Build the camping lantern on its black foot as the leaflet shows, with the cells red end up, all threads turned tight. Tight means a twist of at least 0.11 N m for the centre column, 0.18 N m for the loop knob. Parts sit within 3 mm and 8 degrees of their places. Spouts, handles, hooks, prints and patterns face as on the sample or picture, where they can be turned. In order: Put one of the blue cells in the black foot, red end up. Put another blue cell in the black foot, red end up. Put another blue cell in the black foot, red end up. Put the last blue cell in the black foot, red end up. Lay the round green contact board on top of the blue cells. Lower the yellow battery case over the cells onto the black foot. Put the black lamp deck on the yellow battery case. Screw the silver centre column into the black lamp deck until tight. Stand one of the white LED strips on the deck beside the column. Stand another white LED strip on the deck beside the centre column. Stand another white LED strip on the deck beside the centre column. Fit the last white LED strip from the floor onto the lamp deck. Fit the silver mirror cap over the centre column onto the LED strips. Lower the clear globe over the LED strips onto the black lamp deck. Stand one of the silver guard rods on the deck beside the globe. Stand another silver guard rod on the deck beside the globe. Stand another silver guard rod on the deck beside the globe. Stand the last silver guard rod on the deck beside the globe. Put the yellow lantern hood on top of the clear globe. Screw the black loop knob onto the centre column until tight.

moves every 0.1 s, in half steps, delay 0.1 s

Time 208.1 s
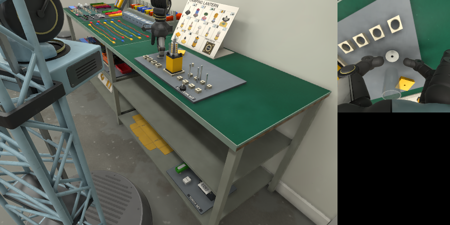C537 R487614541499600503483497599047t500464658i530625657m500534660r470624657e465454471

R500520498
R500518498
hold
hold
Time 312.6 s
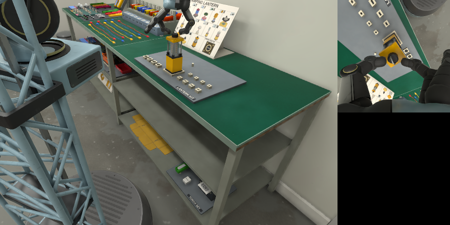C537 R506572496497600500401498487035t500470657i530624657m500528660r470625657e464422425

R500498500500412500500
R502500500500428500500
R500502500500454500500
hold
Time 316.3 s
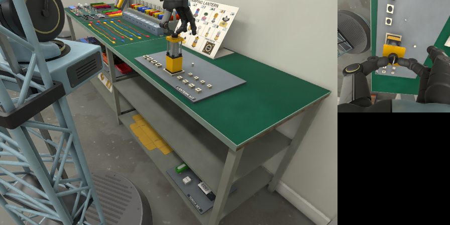C537 R506572496502600501585497553020t500476658i530594676m500519661r470595676e440422445

R500500498500600500500
R500500500500600500500
R500502500500598500500
R498500498500598498500
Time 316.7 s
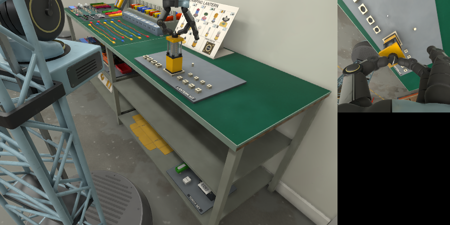C537 R506573496502600500597498476020t500476659i530594676m500519661r470595676e433424451

R500500498500598498500e462518540
R498500500500600500500
R498502500500602500500
R500502500500604500500
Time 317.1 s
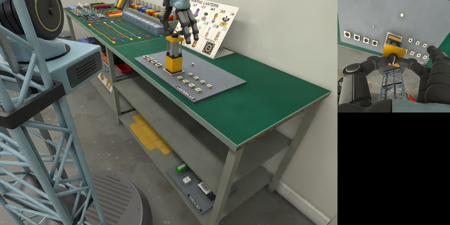C537 R506573495502600499556498417020t500476659i530594676m500519661r470595676e426427459

R500502500498604500500
R498502500498602500500
R498502500500602500500
R500502500500602500500
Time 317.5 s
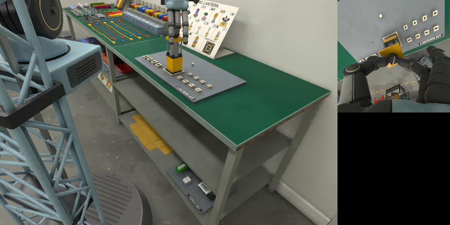C537 R506573495500600498495498400020t500476659i530594676m500519661r470595676e419433467

R500502500500604500500
R498500502500604500500
R498502500500602500500
R500502500500602502500e467544545
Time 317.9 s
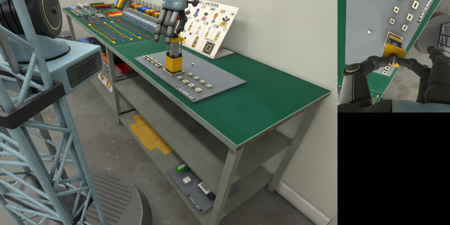C537 R506573495499600499429498430020t500476659i530594676m500519661r470595676e412439475

R500502500500590502500
R500500502498572500500
R500500500498546500500
R500500500500520500500
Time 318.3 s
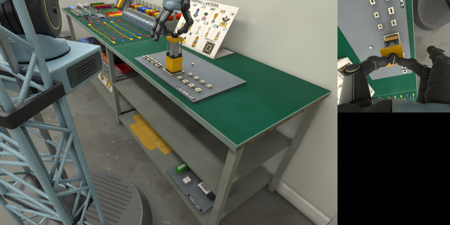C537 R505573495498600499403498476020t500476659i530594676m500519661r470595676e407446481

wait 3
Rt500511494m500481489
Rt500503499m500495498
Rt500499500m500501500
hold
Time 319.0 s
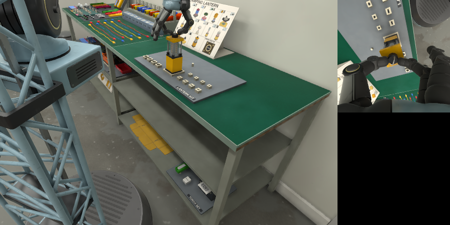C537 R505573495498600500403498477022t500475659i530594676m500520661r470595676e407446481

Rt500498500m500502500
Rm500502500
Rt500496500i500513494m500505500r500513493
Rt500494499i500520489m500507499r500517491
Rt500495499i500517490m500507499r500517490
Rt500498499i500516489r500515489
Ri500511492r500511491
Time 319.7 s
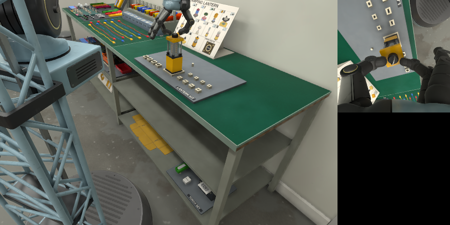C537 R505573495498600500403498477034t500470658i530612666m500527660r470611668e407446481

Ri500509494r500511491
Ri500506495
Ri500504497
hold
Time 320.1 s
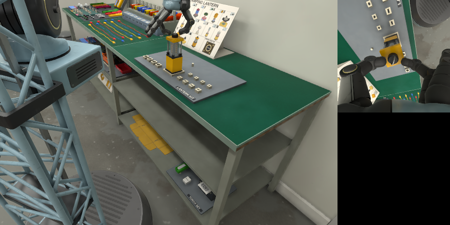C537 R505573495498600500403498477035t500470657i530623659m500528660r470623658e407446481

Ri500504497r500501499
R500500500500494500500i500502498
R500500500500472500500
R502500498500446500500
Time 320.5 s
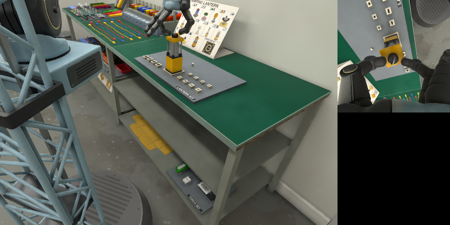C537 R505573496498600499405498470035t500470657i530623658m500528660r470624657e408445481

R502500498500422500500i500502498
R500500498500406500500
R500498500500398500500
R500498500500396500500
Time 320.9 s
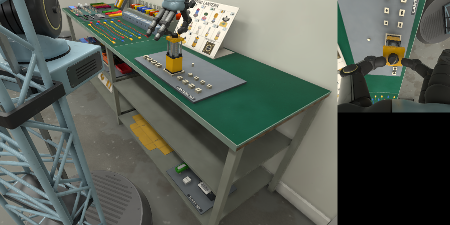C537 R506573495499600498434498425035t500470657i530623659m500528660r470624657e414438473

R502498500500398500500
R502498500500398500500
R500498498500398500500
R500500500500398500500
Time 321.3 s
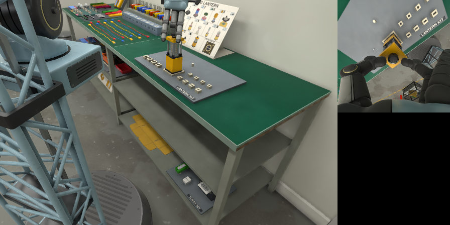C537 R506573495500600498502498400035t500470657i530623659m500528660r470624657e421431465

R500500500500398500500
R500500500500398500500
R500498500500398500500e528480465
R502498500500398500500
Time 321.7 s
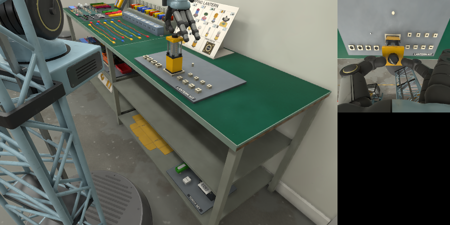C537 R506573495502600498569497428035t500470657i530623659m500528660r470624657e428426457

R500500500500398500500
R500500500500398500500
R500500500500400500500
R500500502500402500500
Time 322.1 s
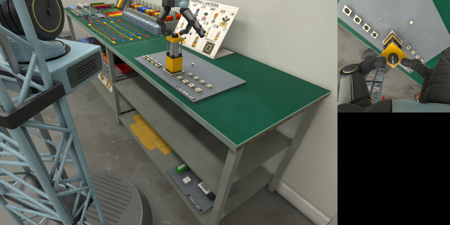C537 R506573496503600500600497493035t500470657i530623659m500528660r470624657e434423450

R500500500500404500500
R500498500500402500500
R500498500500402500500
R500500500500402502500
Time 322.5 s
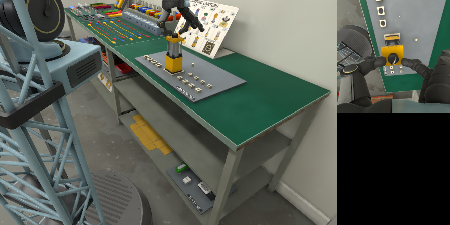C537 R506572496503600502580497559035t500470657i530623659m500528660r470624657e441421443

R500500500500402502500
R500500500500402500500
R500498500500402500500
R498500500500404502500
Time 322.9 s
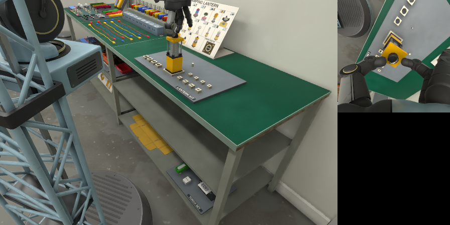C537 R506572496502600503522497597035t500470657i530623659m500528660r470624657e447420438

R500500500500404502500
R500500500500402500500
R500498500502402500500
R498500500500402500500e524502482
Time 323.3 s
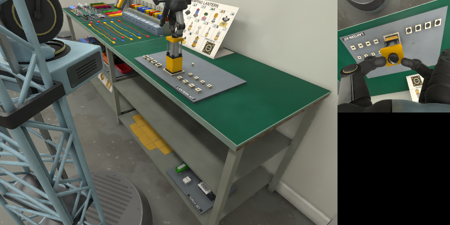C537 R506572496499600503446497584035t500470657i530623659m500528660r470624657e454420433

R500500498500402500500
R498500500500402500500
R500500498500402502500
R500500498500400502500
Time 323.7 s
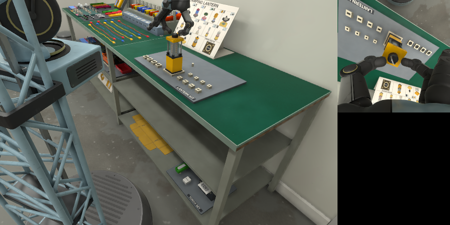C537 R506572496498600502407498537035t500470657i530623659m500528660r470624657e459421429

R500502500500398500500
R500500500500398500500
R500500498500400500500
R500500498500416500500
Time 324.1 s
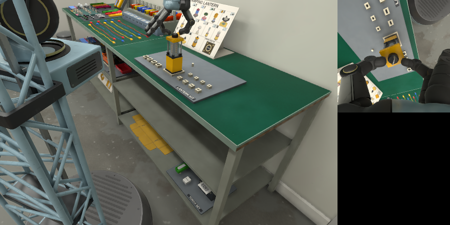C537 R506572496498600499406498466035t500470657i530623659m500528660r470624657e465423424

R500500500500436500500
R500500500500464500500
R500500500
hold
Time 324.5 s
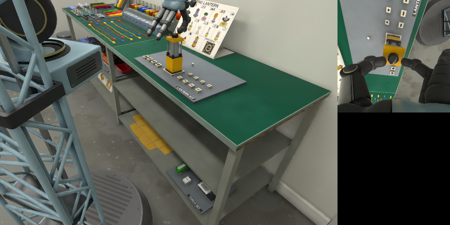C537 R506572495498600499427498432035t500470657i530623659m500528660r470624657e468423422

hold
R500500500500500500500
R500500500t500502501i500502498m500498500
Rt500505501m500495500
R500502502500502500500m500495500
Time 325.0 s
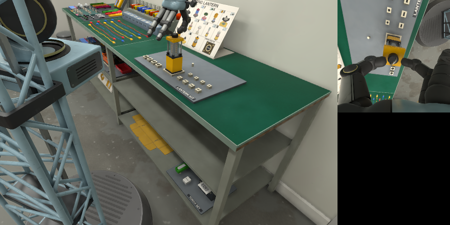C537 R506572495498600499427498432032t500471658i530622659m500527660r470624657e468423422

Rt500504500m500495500
Rt500503500m500495500
Rt500503500m500495500
Rm500495500
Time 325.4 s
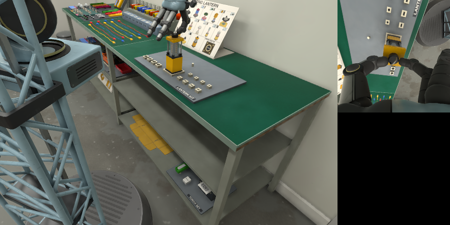C537 R506572496498600499426498433022t500475659i530622660m500521661r470624657e468423423

Rt500499499m500499499
Rt500505497i500501499m500490495r500497503
Rt500511493i500498502m500481489r500494505
R500500500500504500500t500516491i500494505m500474484r500493506
R500500500500524500500i500492506r500492506
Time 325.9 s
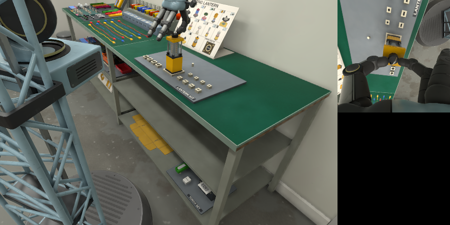C537 R506573496498600499425498433022t500475658i530619662m500520660r470620661e468423423

R500500500500548500500t500517491i500491507m500473484r500492506
R500500500500574500500i500493505r500492506e474494519
R500500500500592500500i500493505r500492505
R500500502500602500500i500496503r500492505
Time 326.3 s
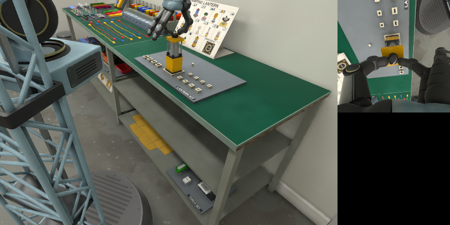C537 R506573496498600500403498475021t500476658i530610669m500520661r470611668e463422426

R500500500500602500500i500497502r500492505
R500500500500602500500i500499500m500473483r500492505
R500502502500600500500r500492505
R500502502500598500500
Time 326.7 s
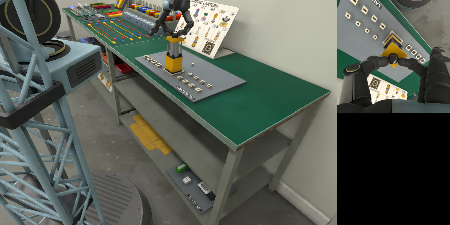C537 R506573496498600502412498547021t500476658i530603673m500520661r470601674e457421430

R500500500500598500500
R500500500500598500500
R500502500500598500500
R500500500500598500500
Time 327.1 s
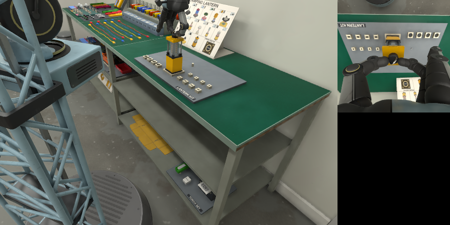C537 R506573496500600503463497593021t500476659i530602674m500520661r470598675e452421434

R500500500502598500500
R500500500502598500500
R500500500500598500500
R500502500500598500500e467504533
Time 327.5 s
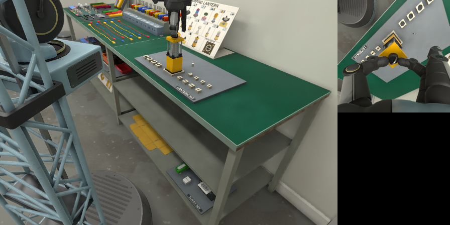C537 R506573496501600503532497595021t500476659i530602674m500520661r470598675e446421439

R500500500500598500500
R500500500500598500500
R502502500500598500500
R500500500500598500500
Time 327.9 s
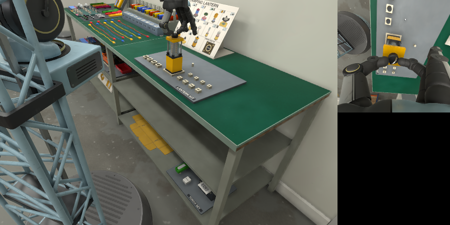C537 R506573496502600502586497551021t500476659i530602674m500520661r470598675e439422445

R500500500500598498500
R500500500500598498500
R500500500500600500500
R500502498500602500500
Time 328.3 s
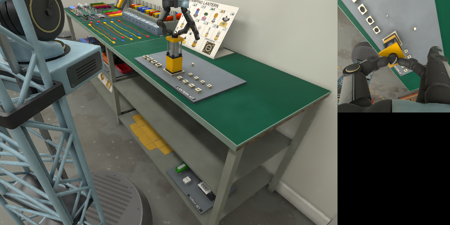C537 R506573496503600500598497483021t500476659i530602674m500520661r470598675e433424452

R500500500500602500500
R498500500500602498500e460520542
R500500500500602498500
R498502498500602500500
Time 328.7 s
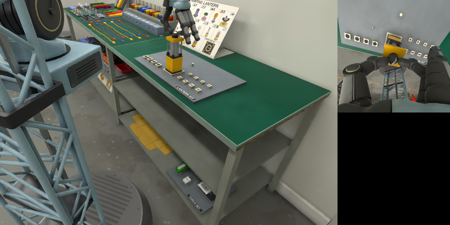C537 R506573495502600499561498421021t500476659i530602674m500520661r470598675e425428459

R500502498500602500500
R500502500498602500500
R498502502498602500500
R498500500500602500500
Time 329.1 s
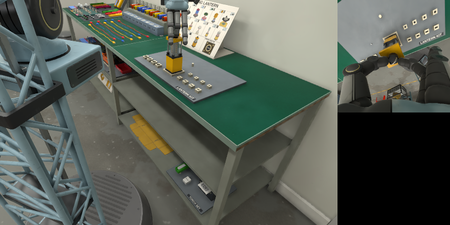C537 R506573495500600498492498400021t500476659i530602674m500520661r470598675e419433468

R500502498500602500500
R500502500500602500500e465540545
R500502502500602500500
R500500500500602500500
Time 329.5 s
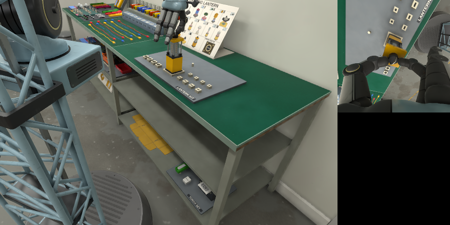C537 R506573496499600499427499431021t500475659i530602674m500520661r470598675e412441476

R500502500500590502500
R500502500500570502500
R500500500500542500500
hold
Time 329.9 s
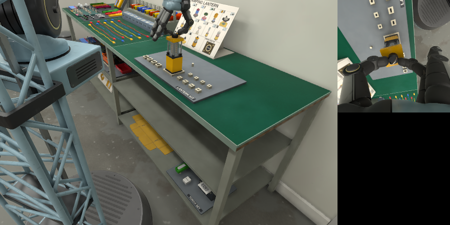C537 R506573496498600500403498476021t500475659i530602674m500520661r470598675e408446481

hold
Rt500515492i500506497m500476486
Rt500506497i500502499m500489495
Rt500499500i500499500m500499500
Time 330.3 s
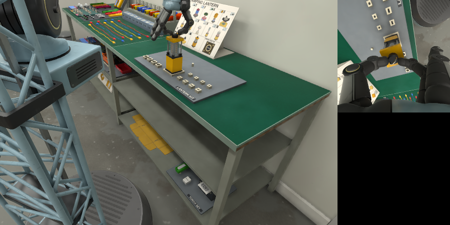C537 R506573496498600500403498477021t500475659i530605673m500520661r470598675e407446481

Ri500497502m500501500
Rt500499500
Rt500498500i500497502m500502500
Rt500497500i500508495m500504500r500510494
Rt500494499i500509494m500507499r500515491
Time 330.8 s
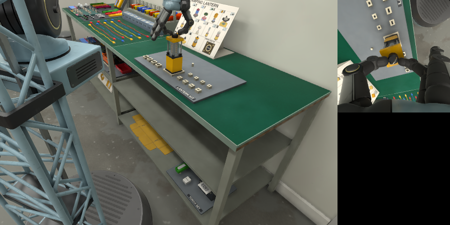C537 R505573496498600500403498477024t500474659i530601675m500521661r470598675e408446481

Rt500496499i500515490r500520487
Ri500509493r500515489
Rt500499500i500515488r500512491
Rr500507494
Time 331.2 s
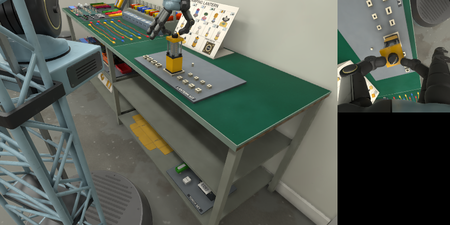C537 R506573496498600500403498477034t500470658i530612668m500527660r470618663e408446481

Rr500505496
Ri500509492
Ri500505496
Ri500505496
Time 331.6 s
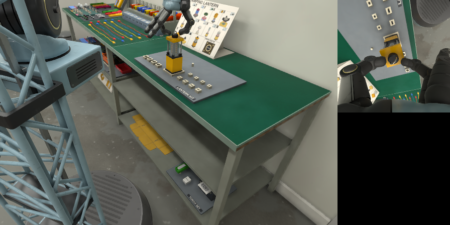C537 R506573496498600500403498477035t500469658i530621661m500528660r470624657e408446481

Ri500504496
R500500500500484500500i500502498
R500500500500462500500i500502498
R500500498500436500500i500503497
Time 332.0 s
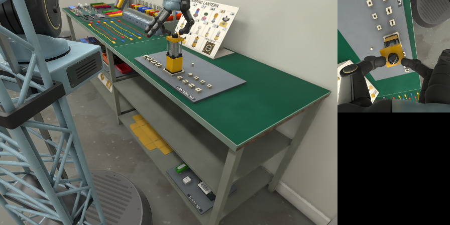C537 R505573496498600500405498469035t500469658i530622659m500528660r470624657e409445480

R500498498498416500500
R502498498498402500500e525468468
R500498500500398500500
R502500500500398500500
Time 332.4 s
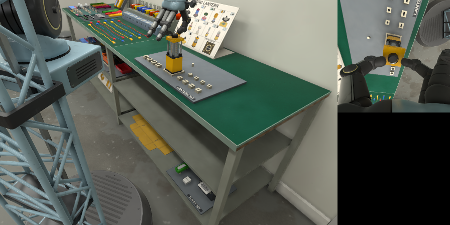C537 R506573495499600498440498420035t500469658i530622659m500528660r470624657e414438473

R502498500500396500500
R502500500500396500500i500504496
R500500500500396500500
R500498498500398500500
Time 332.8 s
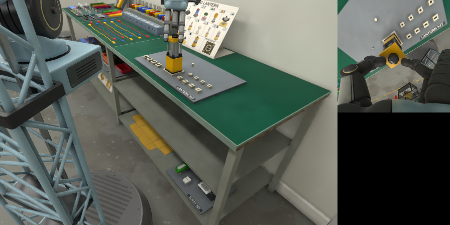C537 R506573495501600498510498401035t500469658i530622659m500528660r470624657e421431465

R500498500500398500500
R500500500500398500500
R500500500500398500500
R500498500500412500500r500500499
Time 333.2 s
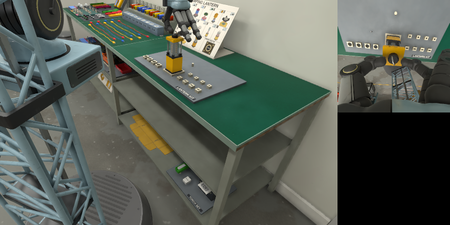C537 R506573496503600498575497434035t500469658i530622659m500528660r470624657e428426456

R500500500500432500500
R500500500500460500500r500501499
R500500500500484500500r500505496
Rr500505496
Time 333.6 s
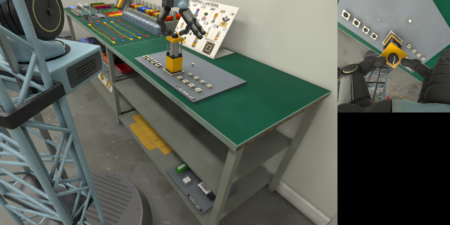C537 R506573496503600499596497471035t500469658i530622659m500528660r470621660e431424453

Rr500503497
Rt500501500i500503498m500499500
Rt500505500m500496500
R500502500500504500500m500495500
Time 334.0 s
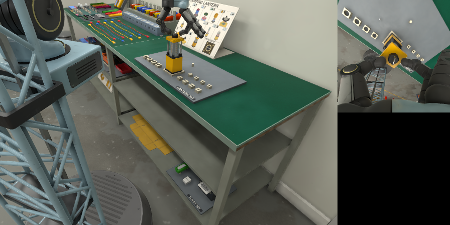C537 R506573496503600499596497471034t500470658i530623658m500528660r470623659e431424453

Rt500505500m500495500
Rm500495500
Rt500503500m500495500
Rt500503500m500495500
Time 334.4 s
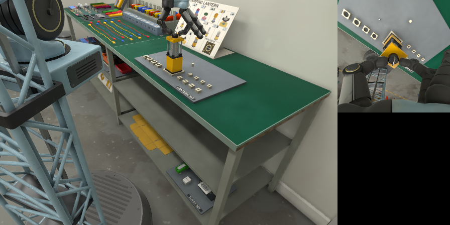C537 R506573496503600499595497469023t500475658i530625657m500522660r470622659e431424453

Rt500503500m500495500
Rt500500499m500498499
Rt500506496i500495504m500488494r500500499
R500502500t500512492i500493506m500479487r500496503
R500500500500518502500t500516491i500493506m500475484r500493506e493506511
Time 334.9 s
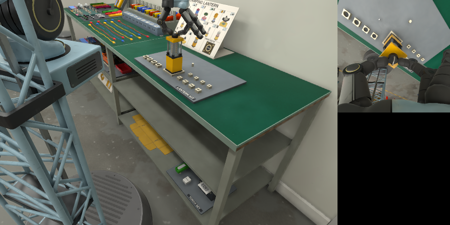C537 R506573496503600499595497469021t500475658i530621660m500520660r470618663e431424453

R500500500500542502500i500492506r500493505
R500502500500568500500t500517491i500492506m500473484r500495503
R500502498500588498500i500492506r500496503
R498502500500600500500i500492505r500493504
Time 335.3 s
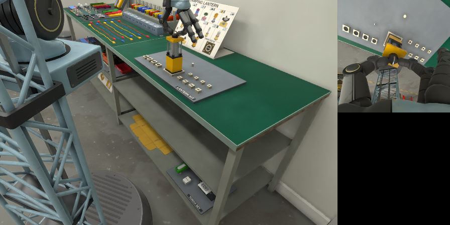C537 R506573495502600499573498432020t500476658i530612667m500519661r470611668e427427458

R498502500500604500500i500492505m500473483r500493505
R500502500500602500500i500492505r500496502
R498502500500594500500i500492505r500497502
R498502500500584500500i500492504r500502499
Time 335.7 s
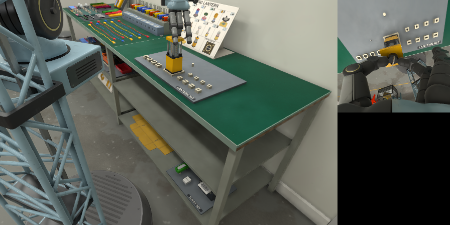C537 R506573495500600498511498401020t500476659i530603673m500519661r470603674e421432465

R500502500498574500500e472528537
R500502500498564500500
R500502502500554500500i500497501
R500502500500548500500
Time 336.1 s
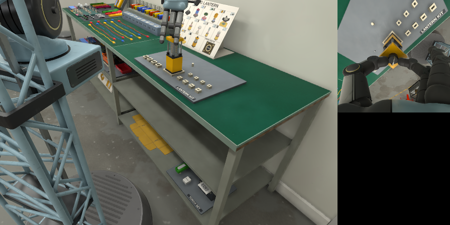C537 R506573495500600498464498407020t500476659i530597675m500519661r470606672e416436471

R500502500500544500500
R500502502500538500500
R500502500500534502500
R500502500500530502500
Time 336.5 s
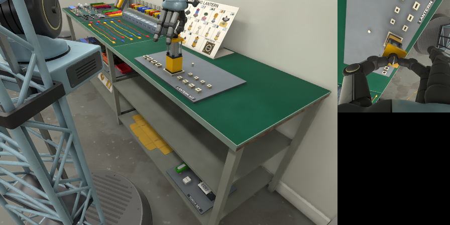C537 R506573495499600499440498420020t500476659i530595676m500519661r470606672e414439474

R500502500498526500500
R500502500498520500500
hold
hold
